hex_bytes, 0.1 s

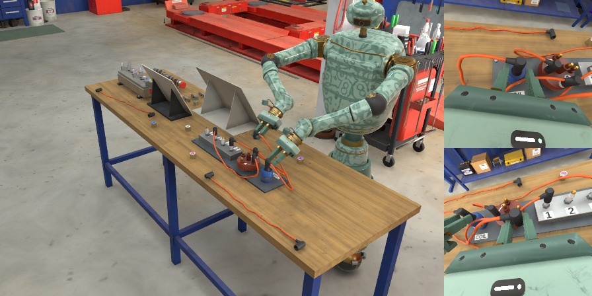R 159 901 1754, -65 58 -49, -60 0 80, 21. L 213 939 1580, -72 63 -29, -37 1 93, 34. Base. Camera 1038, 0 48 88, 100 0 0

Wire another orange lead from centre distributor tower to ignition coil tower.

81A7D47EA800800800FF78227FD759800800800B0C800800800
